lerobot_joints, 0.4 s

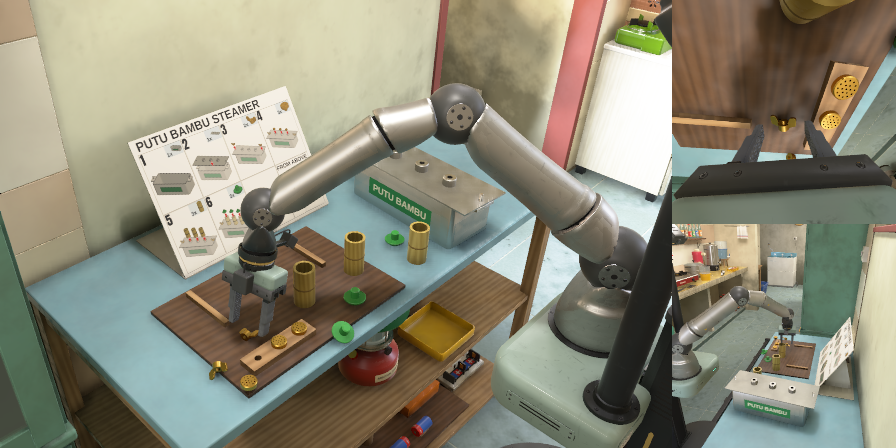R joints -25 48 27 79 -9 48 -55, 490 461 44, -5 25 -97, -98 -21 0, 58. Torso joints 422. Camera -256 1012 896, 57 -59 -57, -71 -70 2
{"j1.pos": -24.9, "j2.pos": 48.0, "j3.pos": 26.6, "j4.pos": 79.4, "j5.pos": -8.9, "j6.pos": 48.3, "j7.pos": -54.7, "grip.pos": 52, "t1.pos": 422.4}

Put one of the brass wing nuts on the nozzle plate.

{"j1.pos": -25.2, "j2.pos": 49.8, "j3.pos": 26.0, "j4.pos": 79.8, "j5.pos": -9.4, "j6.pos": 46.2, "j7.pos": -54.7, "grip.pos": 52, "t1.pos": 422.5}
